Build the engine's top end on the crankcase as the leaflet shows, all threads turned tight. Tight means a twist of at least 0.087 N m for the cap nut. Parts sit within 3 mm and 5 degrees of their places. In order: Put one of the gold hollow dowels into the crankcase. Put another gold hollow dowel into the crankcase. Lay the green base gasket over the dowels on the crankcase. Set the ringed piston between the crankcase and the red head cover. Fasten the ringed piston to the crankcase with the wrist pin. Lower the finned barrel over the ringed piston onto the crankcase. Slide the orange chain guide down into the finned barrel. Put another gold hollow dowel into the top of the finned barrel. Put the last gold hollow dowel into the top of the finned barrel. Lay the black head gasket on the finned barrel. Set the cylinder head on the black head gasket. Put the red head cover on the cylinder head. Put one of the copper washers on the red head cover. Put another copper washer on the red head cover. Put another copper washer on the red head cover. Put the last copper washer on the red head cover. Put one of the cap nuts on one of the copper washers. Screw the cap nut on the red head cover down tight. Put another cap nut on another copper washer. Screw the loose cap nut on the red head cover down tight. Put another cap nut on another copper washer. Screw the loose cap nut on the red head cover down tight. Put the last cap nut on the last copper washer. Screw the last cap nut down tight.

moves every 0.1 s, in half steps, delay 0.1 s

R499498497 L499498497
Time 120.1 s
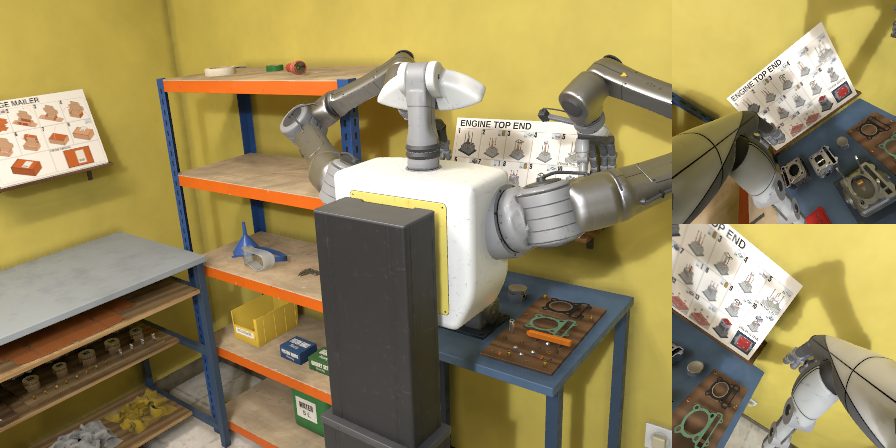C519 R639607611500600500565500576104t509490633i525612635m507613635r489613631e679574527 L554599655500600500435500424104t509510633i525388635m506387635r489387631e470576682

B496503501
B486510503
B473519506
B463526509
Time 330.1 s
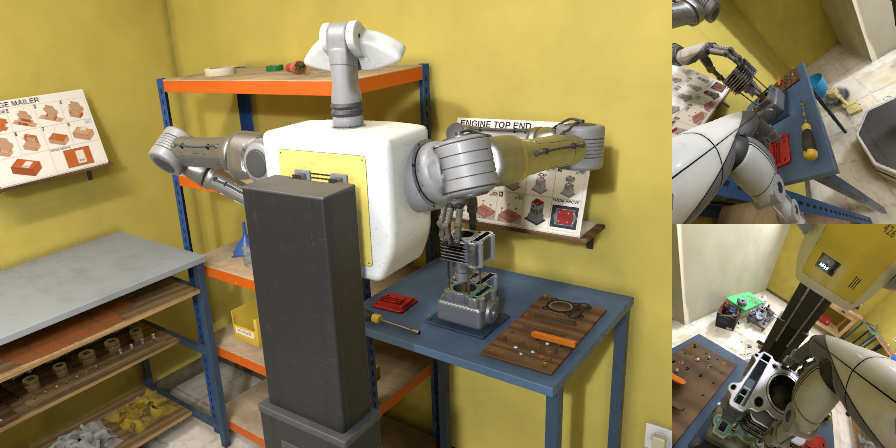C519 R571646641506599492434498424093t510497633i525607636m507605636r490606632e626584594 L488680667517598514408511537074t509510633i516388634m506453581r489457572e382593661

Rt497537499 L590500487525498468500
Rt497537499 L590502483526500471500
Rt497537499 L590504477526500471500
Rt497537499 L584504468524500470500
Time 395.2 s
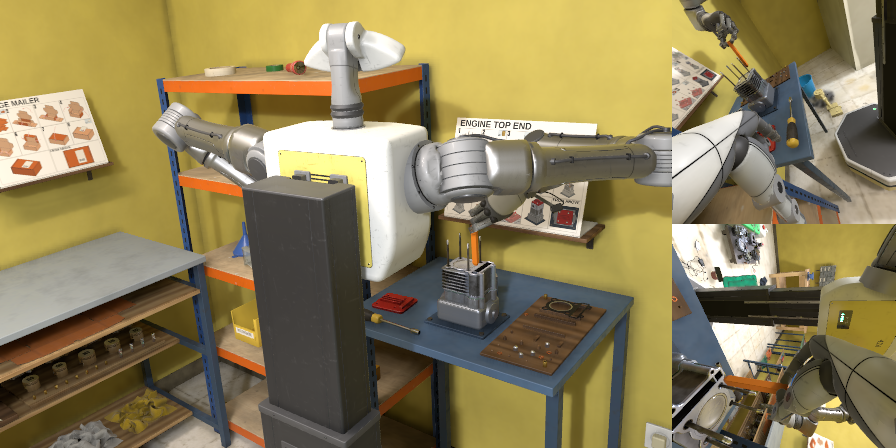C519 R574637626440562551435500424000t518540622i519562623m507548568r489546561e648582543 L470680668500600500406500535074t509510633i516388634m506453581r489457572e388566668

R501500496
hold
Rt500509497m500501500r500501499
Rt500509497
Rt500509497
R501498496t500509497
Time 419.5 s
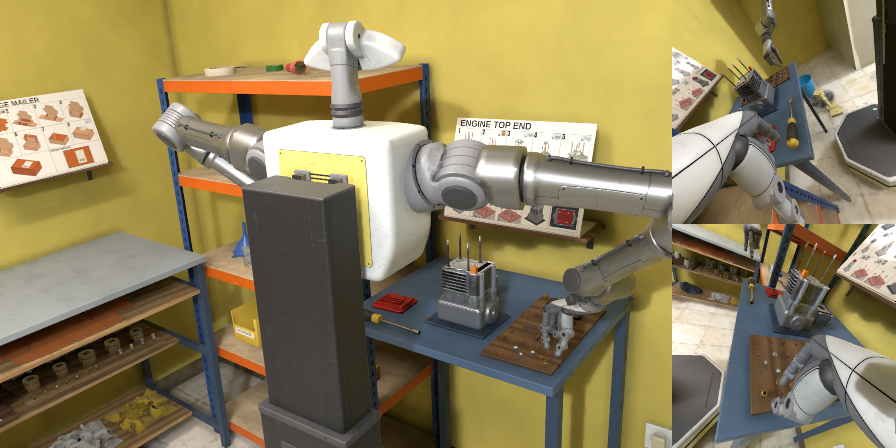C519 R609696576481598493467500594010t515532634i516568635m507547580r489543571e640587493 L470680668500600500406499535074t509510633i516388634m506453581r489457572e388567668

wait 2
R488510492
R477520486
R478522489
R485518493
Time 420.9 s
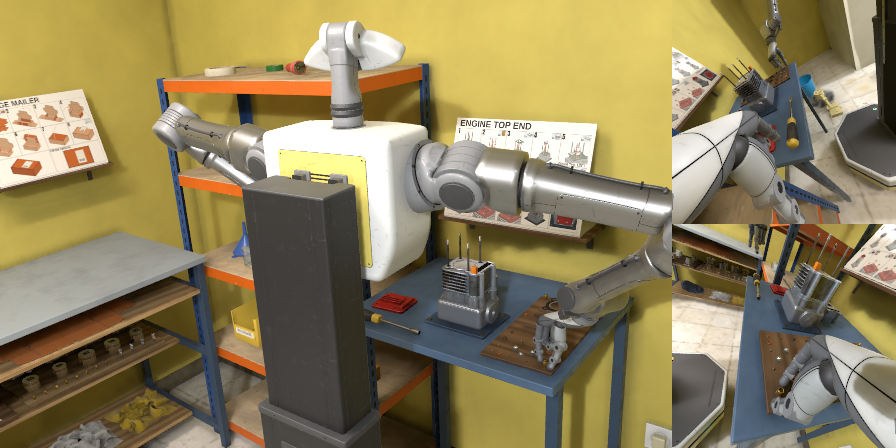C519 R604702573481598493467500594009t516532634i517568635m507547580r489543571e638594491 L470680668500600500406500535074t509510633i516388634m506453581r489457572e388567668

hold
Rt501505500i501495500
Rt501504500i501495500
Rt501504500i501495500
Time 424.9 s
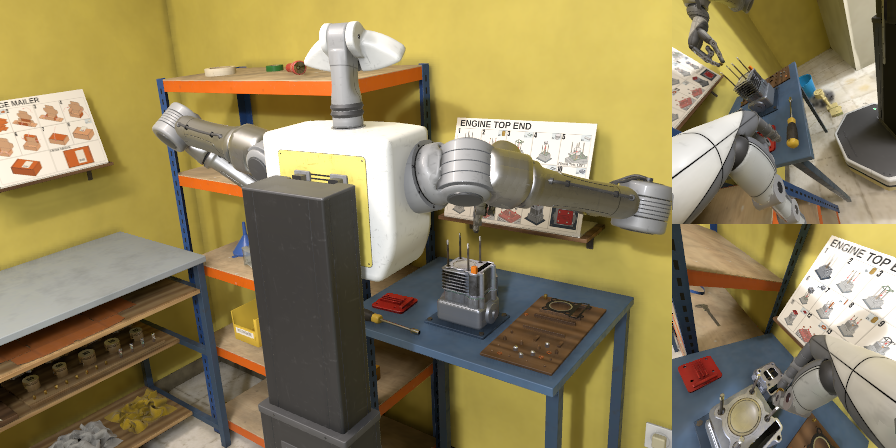C519 R580643645480598504518500598000t517539635i517561636m507548573r489545565e643606550 L470680668500600500406500535074t509510633i516388634m506453581r489457572e388567668

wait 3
R501500496
hold
hold
R501498496
hold
hold
R504498493
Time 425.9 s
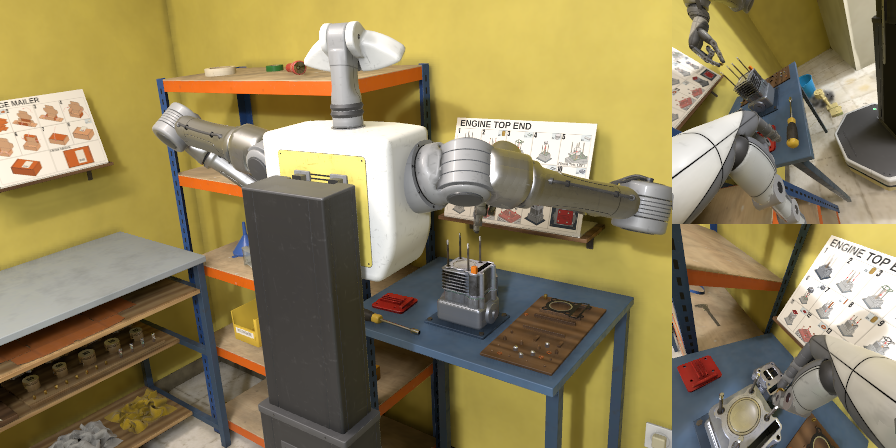C519 R580643645480598504518500598000t517539635i517561636m507548574r489545565e643606550 L470680668500600500406500535074t509510633i516388634m506453581r489457572e388567668

R508498488
R509498486
R508500488
R505500491
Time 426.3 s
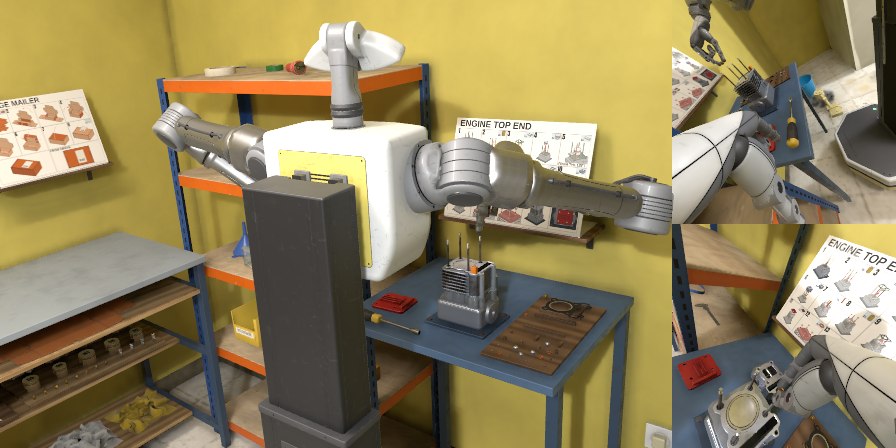C519 R582643643480598504518500598000t517539635i517561636m507548574r489545565e643606547 L470680668500600500406500535074t509510633i516388634m506453581r489457572e388567668

hold
R501498496
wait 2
R501504496
R501508496
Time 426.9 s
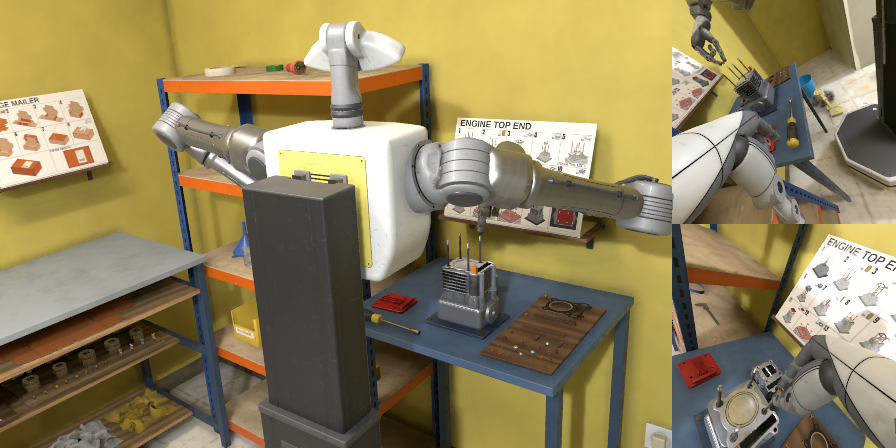C519 R582643643480598504518500598000t517539635i517561636m507548574r489545565e643606546 L470680668500600500406500535074t509510633i516388634m506453581r489457572e388567668

R499508497
R499508497
R501508496
R501506496
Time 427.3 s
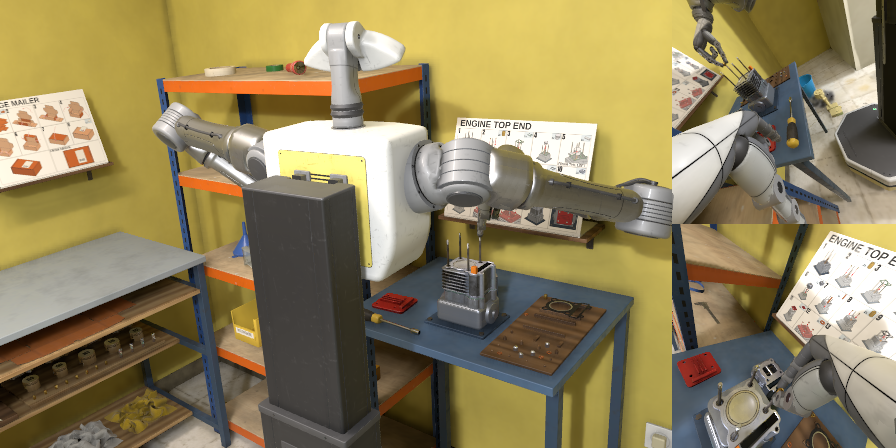C519 R582645643480598504518500598000t517539635i517561636m507548574r489545565e643608546 L470680668500600500406500535074t509510633i516388634m506453581r489457572e388567668

R499506496
R499506496
R501504498
R501500498
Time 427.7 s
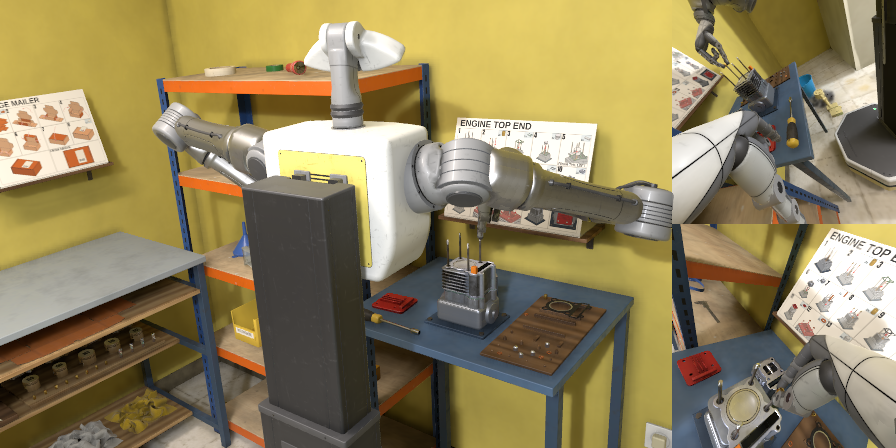C519 R582646643480598504518500598000t517539635i517561635m507548574r489545565e643608546 L470680668500600500406500535074t509510633i516388634m506453581r489457572e388567668

hold
hold
R501514498e499504497
R501530498e496514494
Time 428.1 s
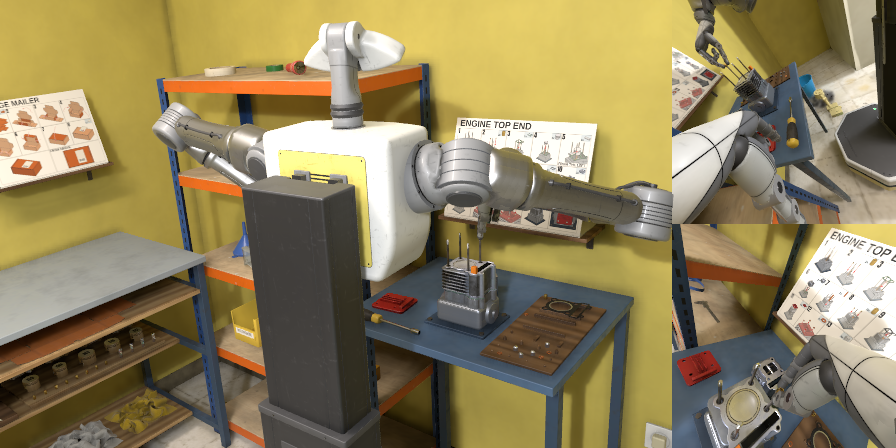C519 R582648643480598504518500598000t517539635i517561635m507548574r489545565e643609545 L470680668500600500406500535074t509510633i516388634m506453581r489457572e388567668

R501544498
R501554496
R501554496i500497499
R501546496
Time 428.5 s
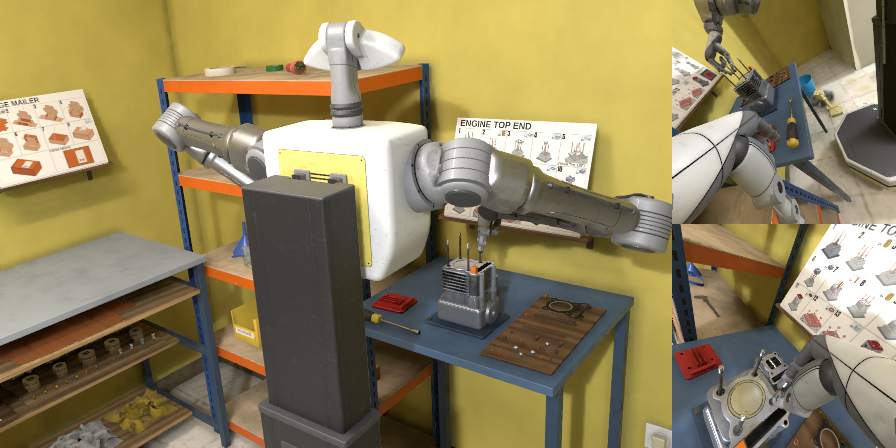C519 R582659643480598503518500598000t516539635i517561635m507548574r489545565e640616543 L470680668500600500406500535074t509510633i516388634m506453581r489457572e388567668

R499534496
R501522498i500497499
R501510498t500502500i500499500
Rt500498500i500501500
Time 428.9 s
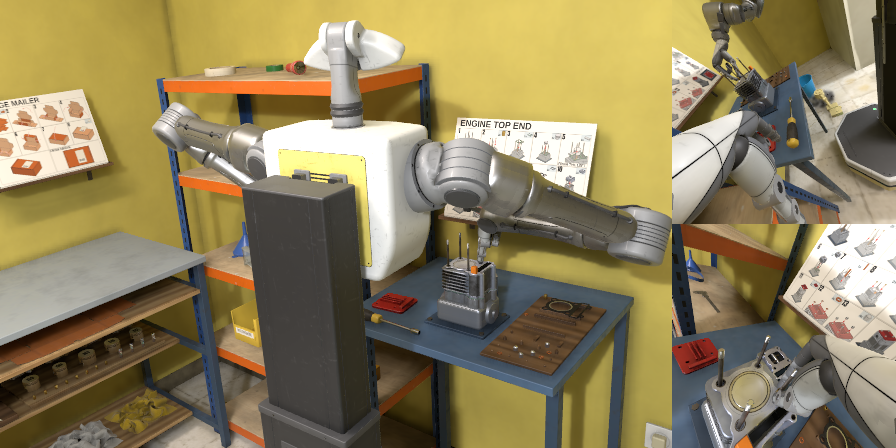C519 R582664643480598504518500598000t517541634i517560635m507548574r489545565e639619542 L470680668500600500406500535074t509510633i516388634m506453581r489457572e388567668

Rt500497500
Rt500497500i500501500
Rt499497500i499502500
Rt499496500i499504500
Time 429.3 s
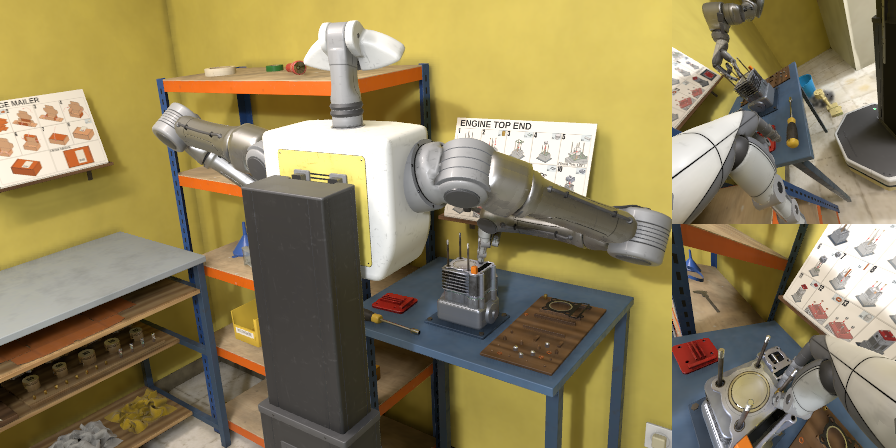C519 R582664643480598504518500598001t516538634i518562635m507548574r489545565e639619542 L470680668500600500406500535074t509510633i516388634m506453581r489457572e388567668

Rt499495500i499505500m500499502r500499503
Rt499497500m500499504r500499505
Rm499499505r500499505
R499500497m499500504
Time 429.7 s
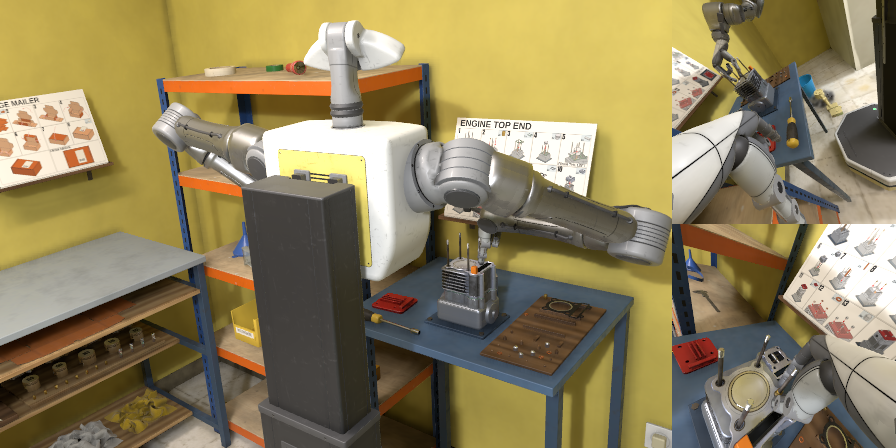C519 R582664643480598504518500598007t516534634i517567635m507547578r489544569e639619542 L470680668500600500406500535074t509510633i516388634m506453581r489457572e388567668

R499488497r500500502
R499468497
R501444496
R501430496e518450514
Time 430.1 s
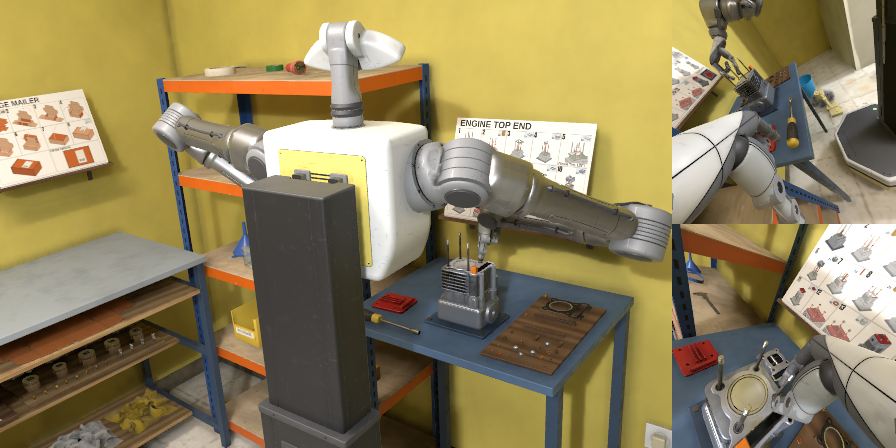C519 R582657643480598504518500598007t516534634i517567635m507547580r489544571e640616543 L470680668500600500406500535074t509510633i516388634m506453581r489457572e388567668

R499424496e520446517
R499428497e516450516
R501448498
R501466498
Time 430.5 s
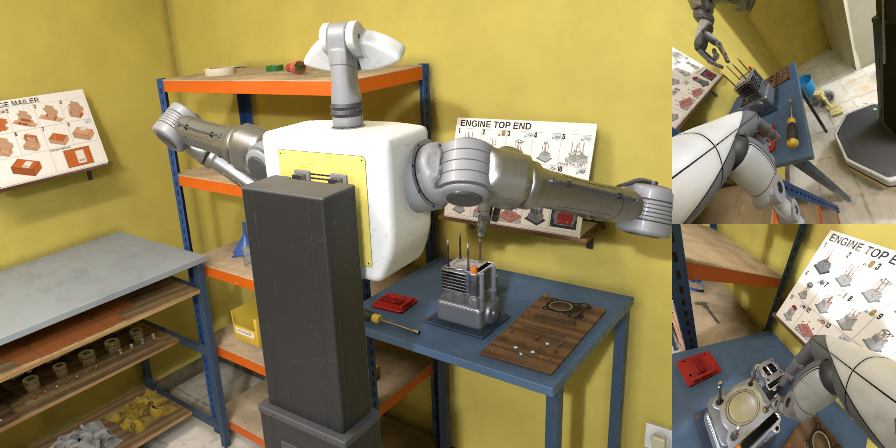C519 R582644643480598504518500598007t516534634i517567635m507547580r489544571e643607546 L470680668500600500406500535074t509510633i516388634m506453581r489457572e388567668

R501482498
R501490496
hold
hold
